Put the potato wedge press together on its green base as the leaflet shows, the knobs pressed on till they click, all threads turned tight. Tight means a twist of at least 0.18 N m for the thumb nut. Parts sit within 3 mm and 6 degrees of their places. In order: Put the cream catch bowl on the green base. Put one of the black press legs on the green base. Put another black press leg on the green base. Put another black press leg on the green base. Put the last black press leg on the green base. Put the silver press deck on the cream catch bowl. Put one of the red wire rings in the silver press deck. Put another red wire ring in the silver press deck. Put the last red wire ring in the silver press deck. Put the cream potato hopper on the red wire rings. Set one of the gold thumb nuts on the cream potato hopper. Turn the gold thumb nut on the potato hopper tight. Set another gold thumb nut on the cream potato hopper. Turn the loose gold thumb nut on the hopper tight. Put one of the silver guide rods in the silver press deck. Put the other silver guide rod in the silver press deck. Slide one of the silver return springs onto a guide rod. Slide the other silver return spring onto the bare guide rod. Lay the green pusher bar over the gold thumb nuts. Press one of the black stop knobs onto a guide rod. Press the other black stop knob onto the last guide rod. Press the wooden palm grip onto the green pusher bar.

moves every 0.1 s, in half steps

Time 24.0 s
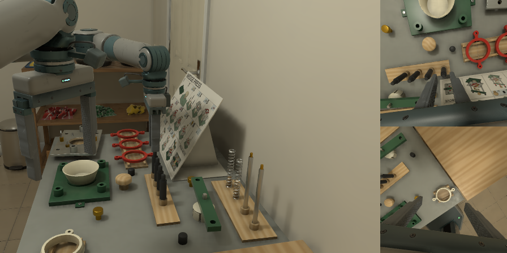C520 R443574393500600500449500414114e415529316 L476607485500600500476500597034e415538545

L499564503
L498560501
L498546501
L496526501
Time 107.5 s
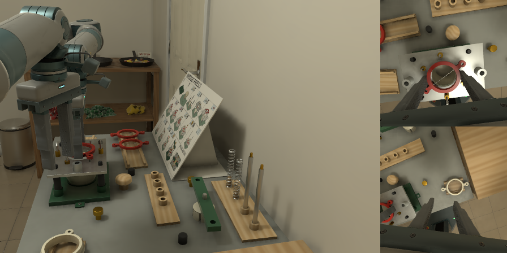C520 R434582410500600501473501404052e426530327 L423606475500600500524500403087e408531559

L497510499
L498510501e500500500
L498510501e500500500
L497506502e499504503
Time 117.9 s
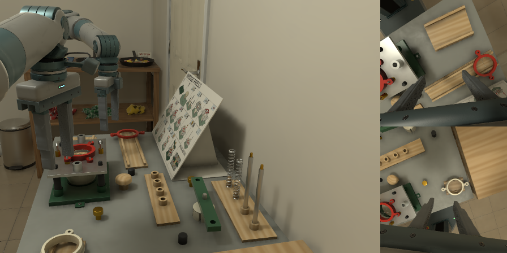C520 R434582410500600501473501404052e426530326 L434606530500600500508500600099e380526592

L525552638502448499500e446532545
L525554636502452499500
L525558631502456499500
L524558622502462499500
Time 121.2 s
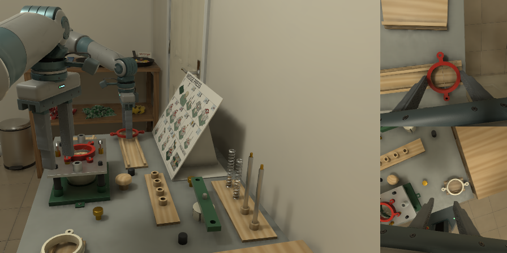C520 R434582410500600501473501404052e426530326 L442626565501600500470500595087e367539602

L489426449500502500500
L480420414e522456482
L475424386
L473430373498504501500
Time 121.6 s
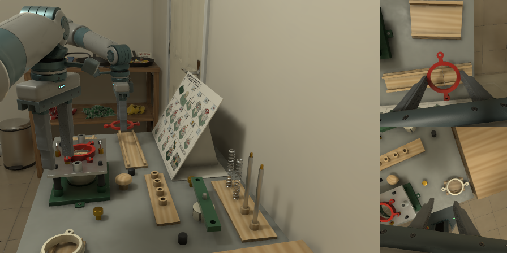C520 R434582410500600501473501404052e426531327 L438613550501600501470500596087e369532600

L470440365498504501500
L471448362
L470452361498502501500e565466446
L470456361498504501500e569462435
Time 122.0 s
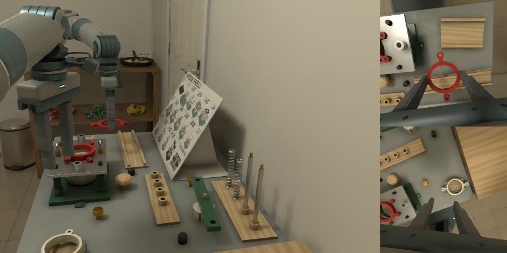C520 R434582410500600501473501404052e426531327 L434605529501600500472500596087e379526593

L468460359e570462430
L468464359e572466421
L468466359500502500500
L468468359498504501500
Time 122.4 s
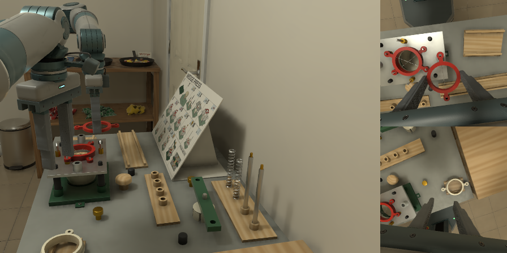C520 R434582410500600501473501404052e426530327 L428597500501600501474499597087e392518578

L470474361
L471480370
L476496398
L481508430e532498441
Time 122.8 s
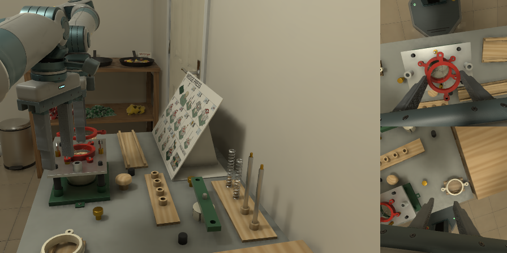C520 R434582410500600501473501404052e426530327 L424595478500600501475499597087e403515561

L489512464
hold
hold
hold
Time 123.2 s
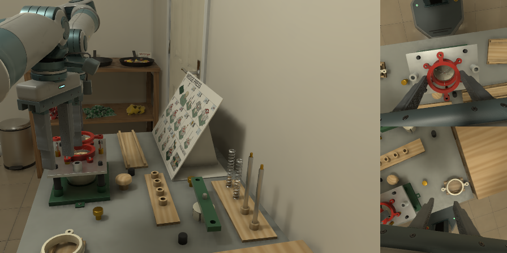C520 R434582410500600501473501404052e426530327 L423596475500600500475500597087e405515557

hold
hold
hold
L498498504
L496498505
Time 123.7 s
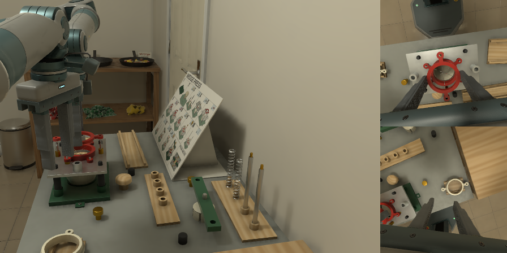C520 R434582410500600501473501404052e426531327 L423596475500600500475500597087e405515557

hold
hold
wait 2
L498502501
L498506501502500499500
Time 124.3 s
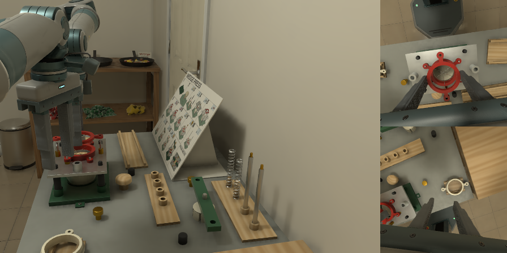C520 R434582410500600501473501404052e426531327 L423596475500600500475500597087e405515557

L497508502
L497510502
L497512502
L498512501
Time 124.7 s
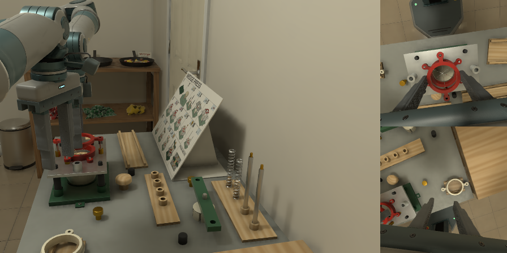C520 R434582410500600501473501404052e426531327 L423599475500600501475500597087e406516557

L498512501
L498510501
L498508501
hold
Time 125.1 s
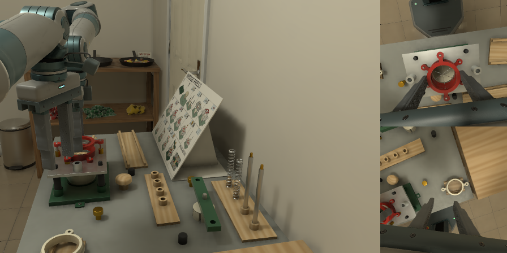C520 R434582410500600501473501404052e426531327 L423601475500600501475500597087e406517557

L497502502
hold
L496502501
hold
L496504501
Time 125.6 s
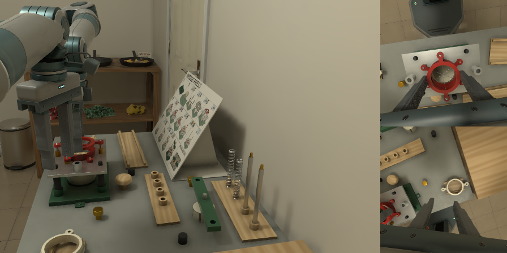C520 R434582410500600501473501404052e426531327 L423601475501600501475500597087e406517557

L497504499
L497506499
L498508501
L498508501
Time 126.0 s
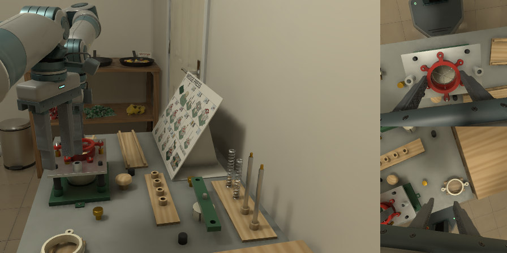C520 R434582410500600501473501404052e426531327 L423603475500600501475500597087e407518556

L497510502
L497510502
L497510502
hold
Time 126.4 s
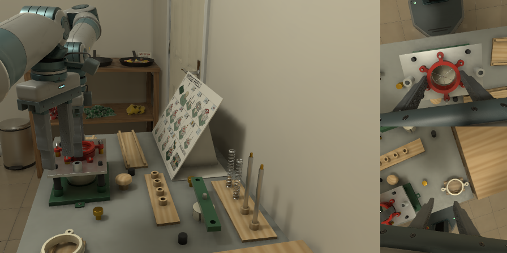C520 R434582410500600501473501404052e426531327 L423605475500600501475500597087e407520556

hold
hold
L498500501500500500512
hold
hold
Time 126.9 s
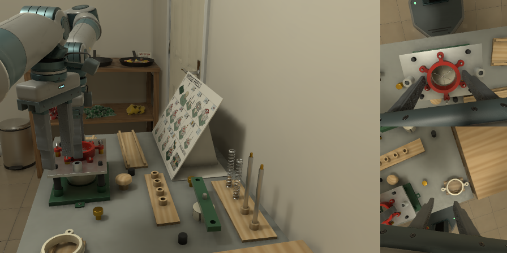C520 R434582410500600501473501404052e426531327 L423605475500600500475500597099e407520557

hold
R499508498500508500500
R500526490500522500500
R502546482500540500503 L497486502
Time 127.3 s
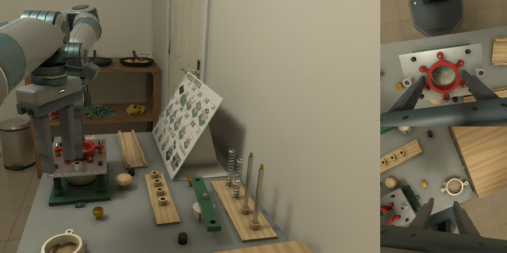C520 R434585409500600501465501406053e425532326 L423605475500600500475500597099e407520556

R503564473500558500500 L496464505
R502572472500572500522e478532471 L493438525
R503576469498580501500e477532470 L484422555
R502574472497582499523e479528473 L476418585
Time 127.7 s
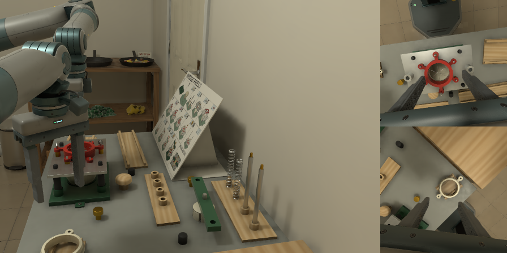C520 R435598403499600501428500431091e421537321 L421594481500600500475500597099e403515561

R502576472499582498500 L469424606
R502576472499580498500 L468434619e412474602
R504580471500578500500 L466444623500500500500e405482602
R503576473500566500500 L465450626
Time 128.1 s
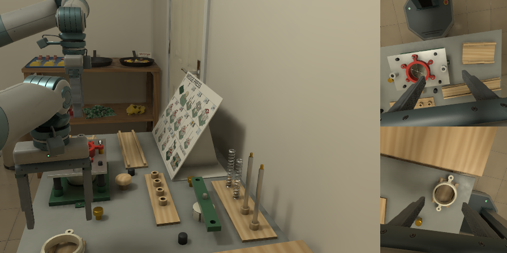C520 R436613398500600500403500474100e417543316 L416583502501600500475501597099e388509579

R501566480500546500500 L465454629
R499544488499526498503 L464460631
R499522496 L463464633
L463468633
